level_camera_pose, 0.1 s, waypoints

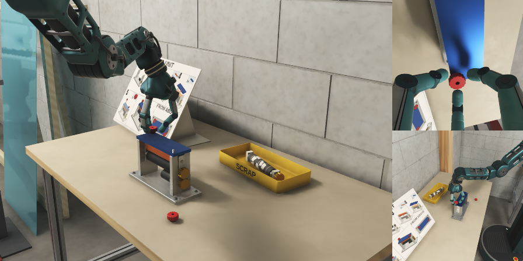R -124 402 1176, -17 98 -1, -98 -17 -2, 35, tips 0 -26 152, 22 13 152, -22 13 152. Base. Camera 552, 0 33 94, 100 0 0
R469600544483598499402483498035t500500500i500500500m500500500 B500500500

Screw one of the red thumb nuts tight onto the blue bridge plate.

R469600544483599499402483493032t500502500i498499500m502499500
